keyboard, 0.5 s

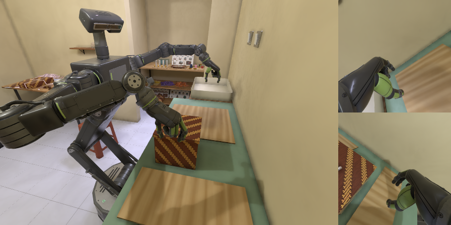R 6 326 433, 5 100 2, 97 -4 -23, 50, tips 15 14 124, 23 79 125, 6 79 126, -10 40 66, -21 39 60. L 302 301 1036, 1 100 0, -97 1 25, 43, tips 15 -7 125, 15 -86 126, 6 -44 75, -10 -40 66, -21 -39 60. Base. Camera 581, 0 47 88, 100 0 0

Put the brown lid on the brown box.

R> a1 s3 L> x1
